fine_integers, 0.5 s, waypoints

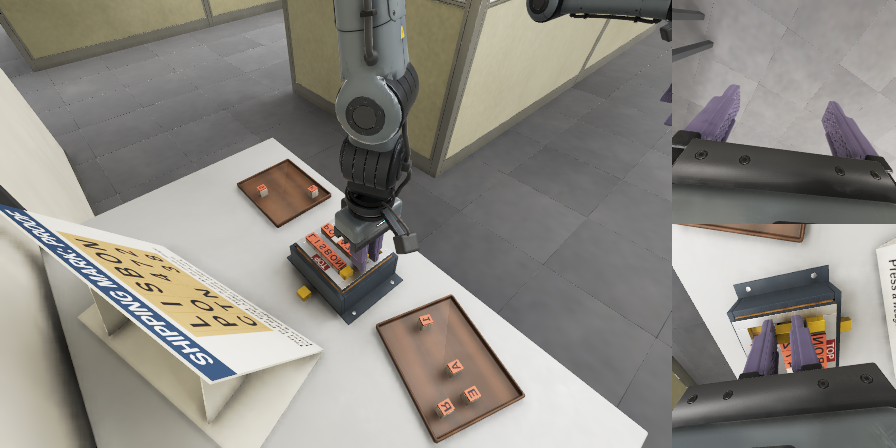R 126 -603 101, 0 0 -100, -35 -94 0, 19. L 532 -58 217, 0 0 -100, 0 100 0, 94. Camera 257 -915 561, -34 57 -74, 87 50 -2
12601,-60311,10135,-30905,5631,7,1872,53156,-5757,21681,-5,31412,-3,9400

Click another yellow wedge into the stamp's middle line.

12421,-60449,9686,-30905,5637,7,0,53155,-5758,21683,-7,31412,-2,9400
